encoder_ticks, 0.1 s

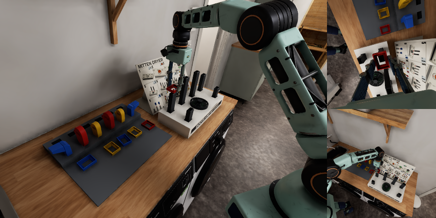R joints -26 42 -21 63 14 77 62, 618 153 233, 0 0 -100, 82 57 0, 45. Torso joints 424. Base. Camera -52 450 604, 76 -29 -58, -29 -95 9
1756,2526,1810,2769,2213,2924,2749,45,424,0,0,2048

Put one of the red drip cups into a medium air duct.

1755,2527,1811,2781,2213,2912,2747,42,424,0,0,2048
